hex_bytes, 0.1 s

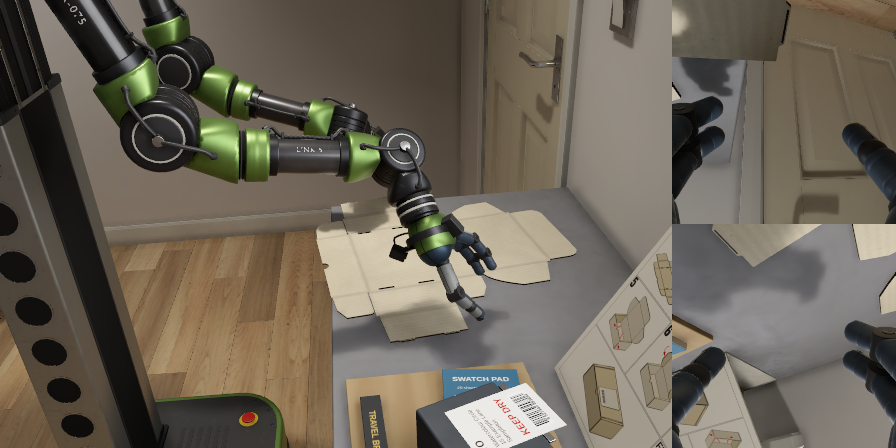R 172 563 810, 60 80 -5, 29 -16 94, 84, tips 0 -51 146, 12 50 147, -12 50 147. L 97 594 1314, 58 78 23, -23 -11 97, 85, tips 0 51 146, 12 -50 147, -12 -50 147. Base. Camera 1423, -4 47 88, 100 9 0

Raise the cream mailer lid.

8157FF8397F47F870954280080080080080080080080080080280580080080080053C800800800800800800800800800800800800
